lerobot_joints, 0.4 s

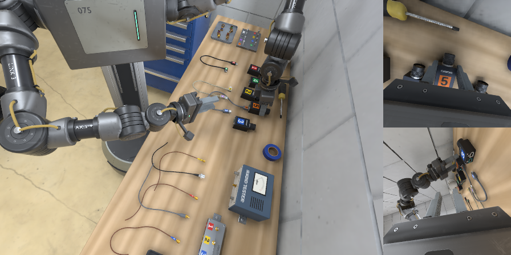R joints 70 2 -89 95 -10 4 165, 406 271 120, -16 98 -12, -7 -13 -99, 28. L joints -35 127 6 122 -49 -4 16, 413 518 24, 14 18 -97, 83 -55 1, 44. Torso joints 681. Camera 768 16 609, -49 26 -83, 32 94 11
{"right_j1.pos": 70.4, "right_j2.pos": 2.0, "right_j3.pos": -89.2, "right_j4.pos": 94.8, "right_j5.pos": -10.5, "right_j6.pos": 3.6, "right_j7.pos": 164.8, "right_grip.pos": 26, "left_j1.pos": -35.0, "left_j2.pos": 127.0, "left_j3.pos": 6.5, "left_j4.pos": 122.2, "left_j5.pos": -49.3, "left_j6.pos": -4.1, "left_j7.pos": 16.0, "left_grip.pos": 40, "t1.pos": 681.3}

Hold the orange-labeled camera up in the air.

{"right_j1.pos": 70.0, "right_j2.pos": 1.4, "right_j3.pos": -88.7, "right_j4.pos": 94.2, "right_j5.pos": -10.9, "right_j6.pos": 3.5, "right_j7.pos": 164.4, "right_grip.pos": 26, "left_j1.pos": -33.6, "left_j2.pos": 127.3, "left_j3.pos": 6.3, "left_j4.pos": 122.2, "left_j5.pos": -49.9, "left_j6.pos": -2.5, "left_j7.pos": 15.1, "left_grip.pos": 31, "t1.pos": 681.4}
